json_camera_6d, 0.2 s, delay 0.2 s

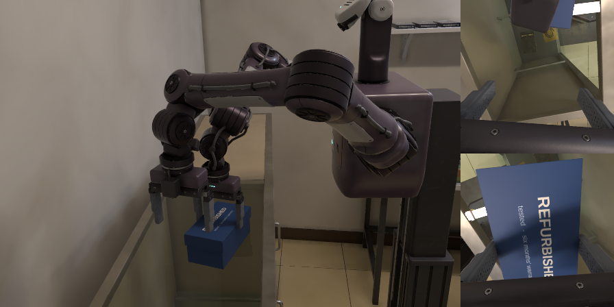R -28 171 1065, 5 94 35, -92 -9 39, 102. L -100 144 881, 5 94 35, 92 9 -38, 110. Base. Camera 605, -5 -94 -35
{"right": {"position": [-0.028, 0.171, 1.065], "rotation": [-0.393, 0.342, -0.854, -0.918, -0.094, 0.385], "gripper": 0.102}, "left": {"position": [-0.100, 0.144, 0.881], "rotation": [0.384, -0.339, 0.859, 0.922, 0.090, -0.377], "gripper": 0.110}, "base": [0.000, 0.000, 0.000]}

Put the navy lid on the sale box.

{"right": {"position": [-0.026, 0.194, 1.074], "rotation": [-0.395, 0.337, -0.854, -0.917, -0.095, 0.387], "gripper": 0.110}, "left": {"position": [-0.100, 0.144, 0.881], "rotation": [0.385, -0.338, 0.859, 0.922, 0.090, -0.377], "gripper": 0.110}, "base": [0.000, 0.000, 0.000]}
